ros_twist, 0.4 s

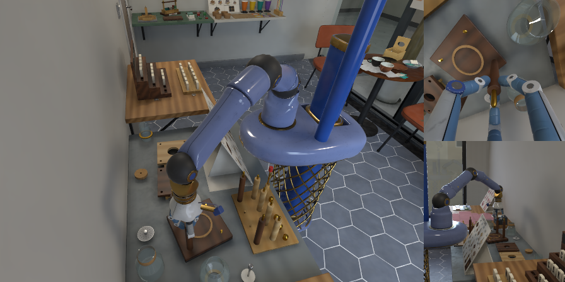R 502 393 157, 0 0 -100, 83 56 -1, 16, tips 0 -16 146, 14 8 146, -13 9 146. Base. Camera 522 784 815, -17 -75 -64, -98 20 2

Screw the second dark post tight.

twist: {linear: {x: 0.001, y: 0.000, z: 0.000}, angular: {x: 0.00, y: -0.01, z: -2.15}}
gripper: {position: 0.001}
thumb: {thumb_x: 0.000, thumb_y: 0.000, thumb_z: 0.000}
index: {index_x: 0.000, index_y: 0.000, index_z: 0.000}
middle: {middle_x: 0.000, middle_y: 0.000, middle_z: 0.000}
cmd_vel: {linear: {x: 0.000, y: 0.000}, angular: {z: 0.000}}
